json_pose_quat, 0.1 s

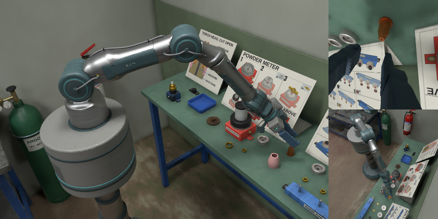R 664 -528 92, 45 -50 -73, 74 67 0, 42. Camera -317 -992 1006, 47 65 -59, 76 -64 -11
{"arm": {"position": [0.664, -0.528, 0.092], "rotation": [0.333, 0.380, 0.850, -0.148], "gripper": 0.042}}

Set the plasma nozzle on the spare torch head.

{"arm": {"position": [0.665, -0.527, 0.087], "rotation": [0.334, 0.379, 0.850, -0.148]}}
